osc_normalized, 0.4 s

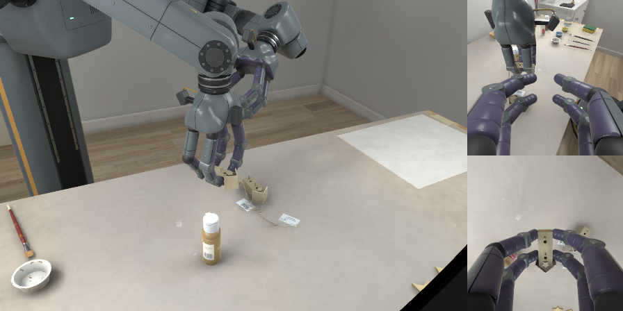R 622 -270 108, 1 0 -100, 27 96 1, 19, tips 22 -19 175, 22 20 175, -22 20 175, -22 -19 175. L 591 -124 184, -21 -79 -57, -97 25 0, 30, tips 22 25 176, 22 -25 176, -22 -25 176, -22 25 176. Camera 863 -843 525, -29 80 -52, 94 35 2

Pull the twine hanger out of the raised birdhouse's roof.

[-0.100, -0.050, 0.252, -0.001, 0.002, 0.726, 0.94, 0.000, 0.000, 0.000, 0.000, 0.000, 0.000, 0.000, 0.000, 0.000, 0.000, 0.000, 0.000, 0.002, -0.001, -0.003, 0.000, 0.000, 0.000, 0.60, 0.000, 0.000, 0.000, 0.000, 0.000, 0.000, 0.000, 0.000, 0.000, 0.000, 0.000, 0.000]
